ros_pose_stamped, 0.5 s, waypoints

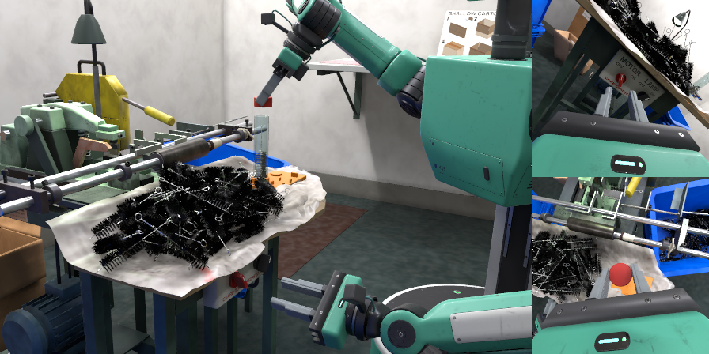R 555 -185 876, 50 -26 -83, -45 -90 1, 39. L 658 185 598, 63 -78 1, -67 -53 51, 30. Base. Camera 993 926 1030, -36 -89 -27, -93 37 2
right_pose: {position: {x: 0.5552, y: -0.1846, z: 0.8755}, orientation: {x: 0.931, y: -0.217, z: 0.286, w: 0.073}}
right_gripper: {position: 0.0392}
left_pose: {position: {x: 0.6577, y: 0.1847, z: 0.5982}, orientation: {x: 0.694, y: -0.124, z: 0.534, w: 0.467}}
left_gripper: {position: 0.0300}
base: {forward: 0.0000, left: 0.0000, turn_left: 0.000}

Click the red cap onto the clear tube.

right_pose: {position: {x: 0.5645, y: -0.1774, z: 0.8681}, orientation: {x: 0.930, y: -0.218, z: 0.288, w: 0.069}}
right_gripper: {position: 0.0264}
left_pose: {position: {x: 0.6573, y: 0.1843, z: 0.5982}, orientation: {x: 0.694, y: -0.125, z: 0.534, w: 0.467}}
base: {forward: 0.0000, left: -0.0001, turn_left: 0.000}
